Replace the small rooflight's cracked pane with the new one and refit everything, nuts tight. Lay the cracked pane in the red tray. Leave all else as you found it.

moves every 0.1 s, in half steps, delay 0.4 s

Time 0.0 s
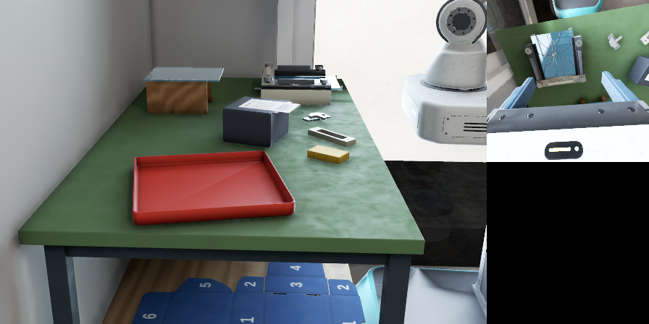C520 R549529647499600500490500400110e632444615

hold
R500508498500510500500
R501522494500526500460
R504546489500554498460
R507570483500584498460
R508586481500602500460
R508594479500610500460
R508596477500614500460
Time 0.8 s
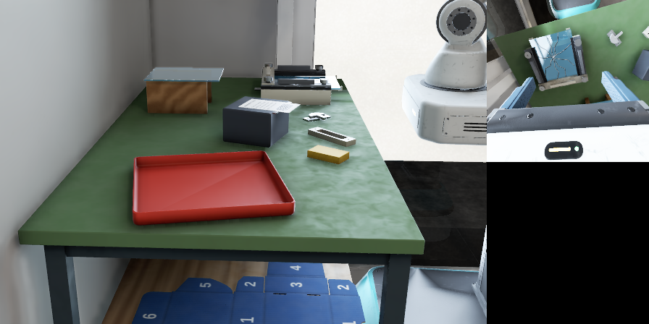C520 R549531647499600500482500402110e632444615

R506596477500616500460
R508592477502614500468
R508590479502610500500
R507574483500592500500
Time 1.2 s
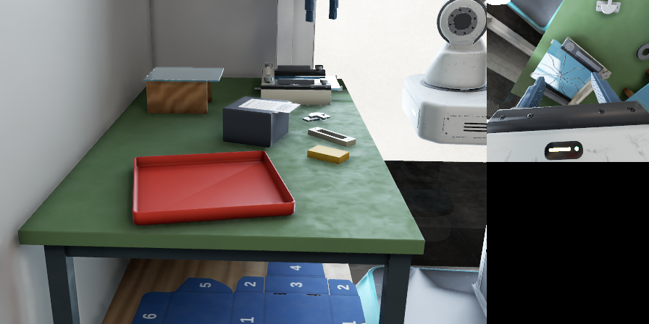C520 R551551643500600500417500444070e627444617

R504552489500564500500
R503526493500536502500
R501510496500514502500
hold
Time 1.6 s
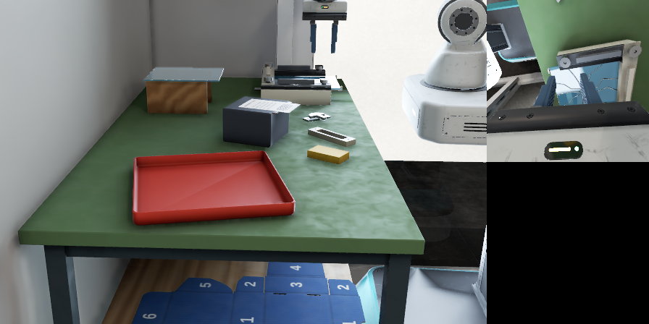C520 R553570638501600500402501521035e616445620

R500500500500500500500
R500498500
hold
R500500500500508500500
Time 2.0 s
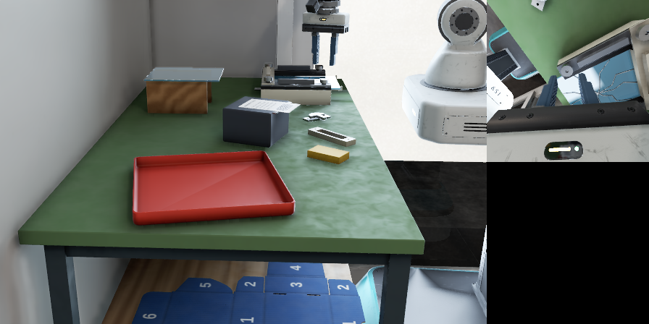C520 R553576637500600500410500543034e610446621

R500504500502520500500
R502510500502540500500
R502516500500564500500
R502520500500582500500
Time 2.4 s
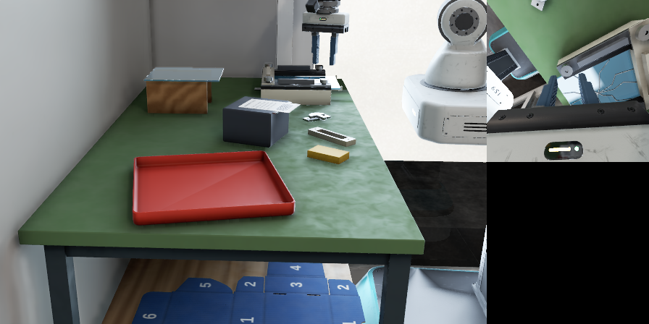C520 R553575637500600500410500544034e611446621

R502522500500592500500
R502522498500590500500
R502524500500584500500
R502524500500566500500
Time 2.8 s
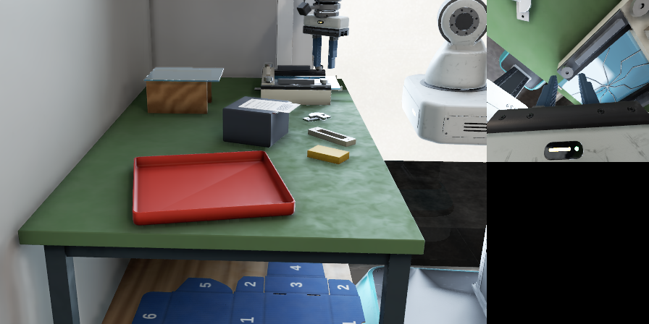C520 R553577637500600500426500567034e609446621

R500524500502542500500
R502520500500522500500
R500516500500508500483
hold
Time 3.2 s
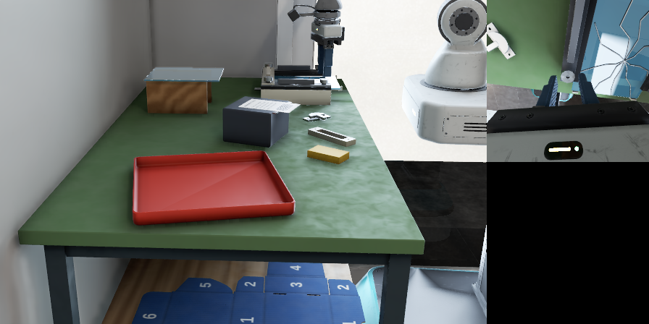C520 R554583637500600500487500599034e604448623

hold
R500500500
hold
hold
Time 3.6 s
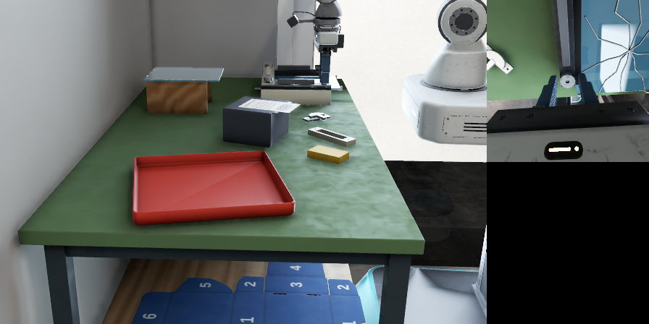C520 R554587637500600500501500600034e600449624

R500500500500500500493
R500500500500500500504
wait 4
R500500500500450500500
R500500500500402500500
R500500500498380500500
R500500500498378500500
R500500500498378500500
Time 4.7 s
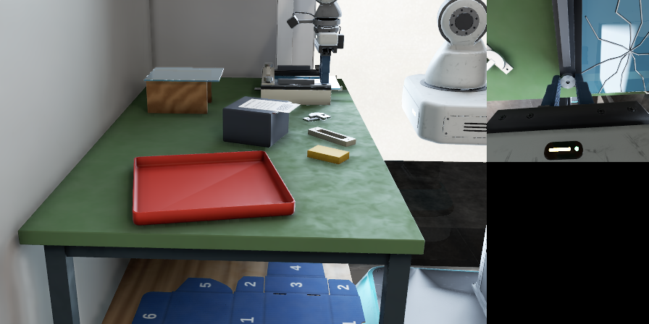C520 R554587637500600500501500600024e600449624

R500500500498378500500
R500500500498378500500
R500500500498378500500
R500500502498378498500
